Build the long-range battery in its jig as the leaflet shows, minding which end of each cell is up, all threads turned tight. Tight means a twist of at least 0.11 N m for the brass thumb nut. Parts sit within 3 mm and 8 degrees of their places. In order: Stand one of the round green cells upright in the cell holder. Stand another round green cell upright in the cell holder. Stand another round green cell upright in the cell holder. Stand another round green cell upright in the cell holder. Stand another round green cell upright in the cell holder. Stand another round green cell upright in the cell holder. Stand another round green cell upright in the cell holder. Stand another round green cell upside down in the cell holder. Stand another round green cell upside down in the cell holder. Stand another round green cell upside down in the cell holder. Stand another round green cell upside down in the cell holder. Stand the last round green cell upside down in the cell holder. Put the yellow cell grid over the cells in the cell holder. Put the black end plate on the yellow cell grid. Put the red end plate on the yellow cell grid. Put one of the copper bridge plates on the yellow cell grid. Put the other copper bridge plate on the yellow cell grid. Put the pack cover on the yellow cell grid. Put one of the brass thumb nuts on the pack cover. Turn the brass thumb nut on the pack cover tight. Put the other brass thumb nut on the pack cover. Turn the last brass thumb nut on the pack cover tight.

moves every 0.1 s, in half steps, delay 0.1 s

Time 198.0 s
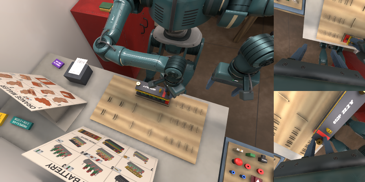C564 R525649315499600500435499576027e458601349 L569623304501600500408501540080e641561323

R500500500502376499500
R500500500499378498500
R500500500499378498500
R500500500500378500500
R500500500500376500500
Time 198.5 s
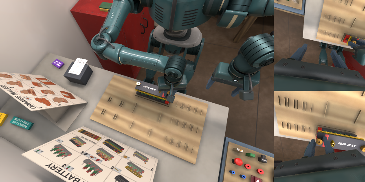C564 R525649315499600500403499474027e457597349 L569623305501600500408501540080e641561323

R500500500502376499500
R500498500501376497500
R500498500499378498500
R500500500500378500500
R500500500500378500500
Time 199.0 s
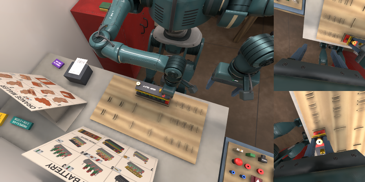C564 R525649315499600500481500402027e457594348 L569623305501600500408501540080e641561323

R500500500499376498500
R500500500499376498500
R500500500500378500500
R500500500500378500500
R500500500500376500500
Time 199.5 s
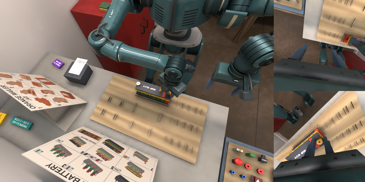C564 R525649315499600500580500440027e457592348 L569623304501600500408501540080e641561323

R500500500500376500500
R502500499500378500500
R500500500500380500500
R500500500500394500500
R500500500500416500472
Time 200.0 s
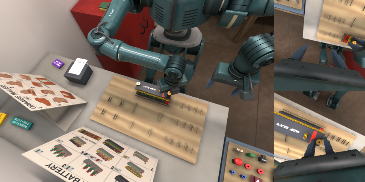C564 R525649315499600500591501542027e457591348 L569623304501600500408501540080e641561323

R500500500500452500500
hold
hold
hold
hold
R500500500500532500500
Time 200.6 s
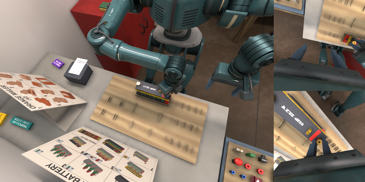C564 R525649315499600500580501560018e457590348 L569623304501600500408501540080e641561323

R500500500500566500500
R500500500501594502500
R500500500501612502500
R500500500500620500500
R500500500500622500500
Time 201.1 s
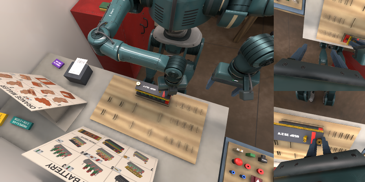C564 R525649315499600500598501480018e457591348 L569623304501600500408501540080e641561323

R500500500500624500500
R500500500500624500500e499516503
R500500500500624500500
R500500500500622500500
R500500500501622502500
